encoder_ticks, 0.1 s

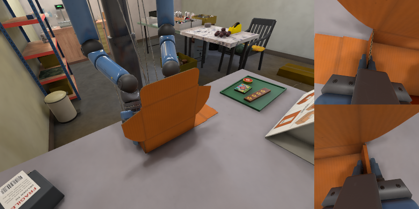R joints -10 -5 88 -19 -53 14, 515 -198 36, 55 -17 -82, 0 -98 21, 27. L joints -30 2 80 -16 -59 36, 497 37 21, 47 0 -88, 1 -100 0, 6. Torso joints 792. Base. Camera 891 -288 495, -71 34 -61, 49 87 -9
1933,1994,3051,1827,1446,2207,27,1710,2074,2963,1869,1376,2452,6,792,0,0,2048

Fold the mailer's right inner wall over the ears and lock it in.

1927,1996,3051,1811,1444,2215,23,1705,2078,2938,1855,1391,2468,4,792,0,0,2048
